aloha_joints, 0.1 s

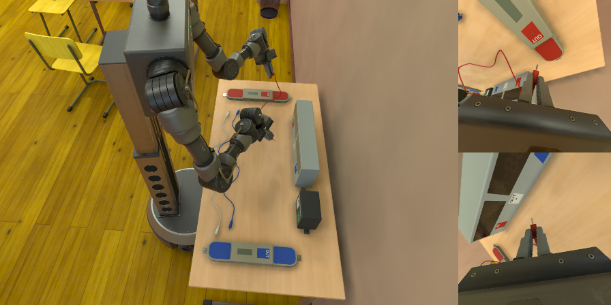R joints 16 15 -55 105 -14 -78 -63, 449 -38 144, 47 15 -87, -60 -67 -44, 10. L joints 28 -7 47 86 33 -109 -134, 519 376 165, 31 -47 -82, 87 49 5, 10. Torso joints 926. Base. Camera 197 -904 1248, 4 58 -81, 100 -8 0
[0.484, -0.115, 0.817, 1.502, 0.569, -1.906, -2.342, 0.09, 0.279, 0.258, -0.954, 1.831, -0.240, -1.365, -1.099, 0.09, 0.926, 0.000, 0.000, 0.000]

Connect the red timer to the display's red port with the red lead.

[0.550, -0.111, 0.994, 1.412, 0.575, -1.926, -2.449, 0.00, 0.425, 0.213, -1.150, 1.667, -0.173, -1.215, -1.140, 0.00, 0.927, 0.000, 0.000, 0.000]
